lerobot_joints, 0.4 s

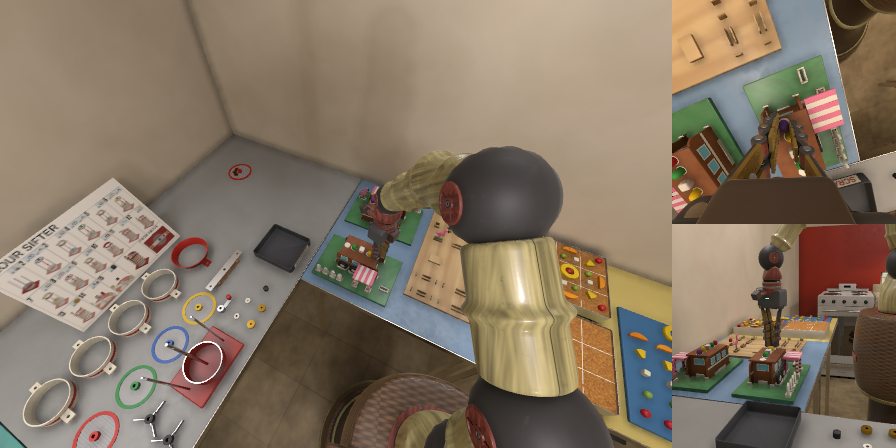R joints -18 14 36 95 0 36 141, 535 166 125, 0 0 -100, -84 54 0, 16. Torso joints 273. Base. Camera 50 209 935, 57 12 -81, 21 -98 0
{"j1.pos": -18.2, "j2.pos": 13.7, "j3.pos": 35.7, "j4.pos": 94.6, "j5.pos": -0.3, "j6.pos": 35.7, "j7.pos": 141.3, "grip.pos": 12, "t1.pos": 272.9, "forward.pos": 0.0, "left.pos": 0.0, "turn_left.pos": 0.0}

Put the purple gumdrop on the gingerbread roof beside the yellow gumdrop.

{"j1.pos": -18.3, "j2.pos": 14.2, "j3.pos": 36.1, "j4.pos": 94.5, "j5.pos": -0.3, "j6.pos": 34.9, "j7.pos": 141.4, "grip.pos": 9, "t1.pos": 272.9, "forward.pos": 0.1, "left.pos": 0.0, "turn_left.pos": 0.0}
